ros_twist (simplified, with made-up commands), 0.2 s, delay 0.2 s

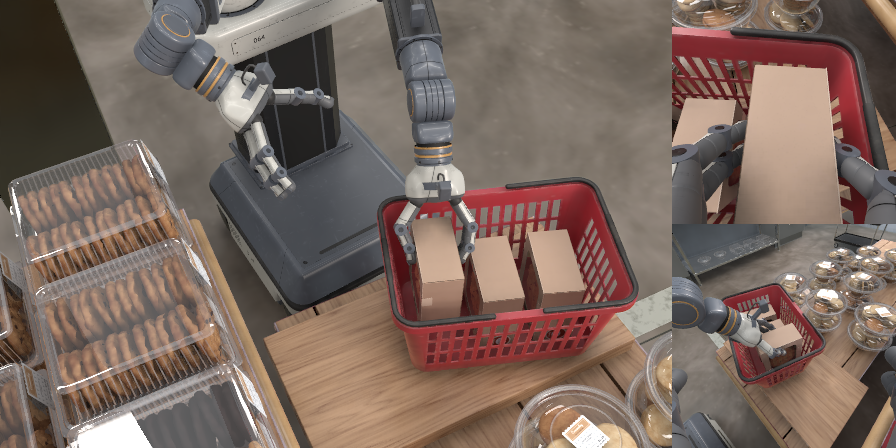R 575 -277 469, 60 53 -60, 66 -75 0, 126, tips 0 -92 134, 12 91 135, -12 91 135. L 698 -134 247, 53 -29 -80, -45 -89 3, 60, tips 0 42 146, 12 -35 147, -12 -36 147. Camera 1309 -607 1256, -58 28 -77, 51 86 -7

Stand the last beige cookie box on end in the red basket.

right_twist: {linear: {x: 0.000, y: 0.000, z: 0.000}, angular: {x: 0.00, y: 0.00, z: 0.00}}
right_gripper: {position: 0.126}
right_thumb: {thumb_x: 0.000, thumb_y: 0.000, thumb_z: 0.000}
right_index: {index_x: 0.000, index_y: 0.000, index_z: 0.000}
right_middle: {middle_x: 0.000, middle_y: 0.000, middle_z: 0.000}
left_twist: {linear: {x: -0.001, y: 0.000, z: -0.105}, angular: {x: 0.00, y: 0.00, z: 0.00}}
left_gripper: {position: 0.046}
left_thumb: {thumb_x: 0.000, thumb_y: 0.000, thumb_z: 0.000}
left_index: {index_x: 0.000, index_y: 0.000, index_z: 0.000}
left_middle: {middle_x: 0.000, middle_y: 0.000, middle_z: 0.000}
